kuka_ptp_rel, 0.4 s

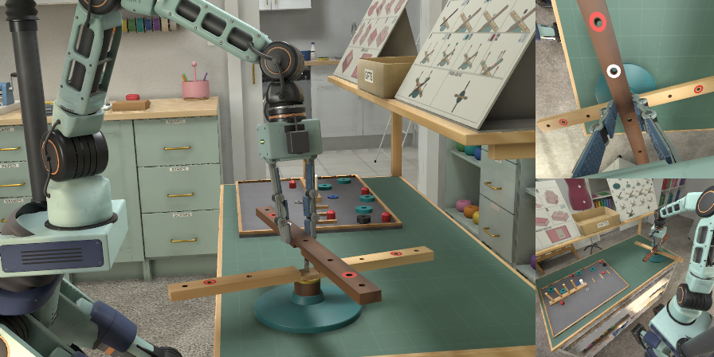R joints 50 23 24 98 -20 55 59, 456 -298 877, 4 -16 -99, 97 23 0, 31. Torso joints 201. Base. Camera 336 -1324 1204, 7 97 -22, 100 -8 -4

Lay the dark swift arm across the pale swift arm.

PTP_REL {A1 -0.32, A2 0.61, A3 -0.33, A4 0.04, A5 -0.27, A6 -0.50, A7 0.70}
GRIP(18.3)
